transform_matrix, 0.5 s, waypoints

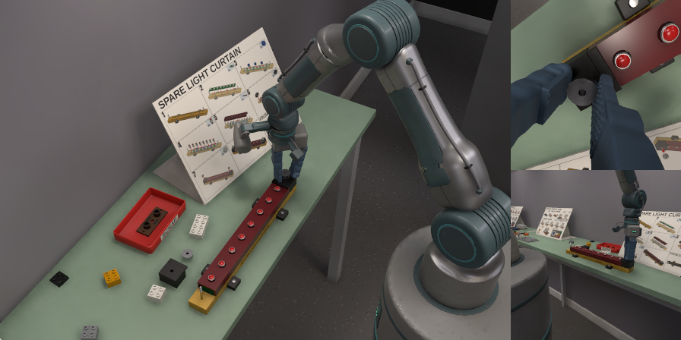R 510 -194 66, -1 1 -100, 81 59 0, 24. Base. Camera 75 899 1276, 30 -64 -71, -91 -42 0
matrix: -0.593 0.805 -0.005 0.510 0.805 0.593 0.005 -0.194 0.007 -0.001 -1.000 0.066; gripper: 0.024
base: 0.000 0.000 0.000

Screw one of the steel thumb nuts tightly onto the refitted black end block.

matrix: 0.488 0.873 -0.006 0.510 0.873 -0.488 -0.004 -0.207 -0.007 -0.003 -1.000 0.066; gripper: 0.000
